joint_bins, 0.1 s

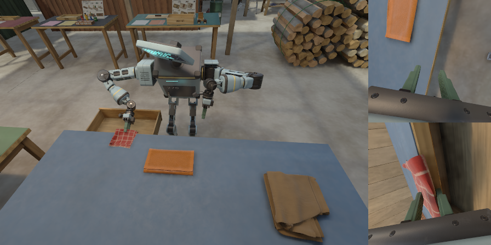R joints -46 98 37 135 -19 -54 19, 484 -364 804, 91 -1 -42, -42 1 -91, 29. L joints 138 60 -90 136 83 -79 -14, 449 201 962, 43 -15 -89, -90 1 -43, 39. Torso joints 332. Base. Camera 1259 178 1736, -69 -9 -72, -9 99 -4

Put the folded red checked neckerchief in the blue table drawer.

129 127 128 129 128 128 127 47 128 128 128 128 128 128 128 92 128 128 128 128
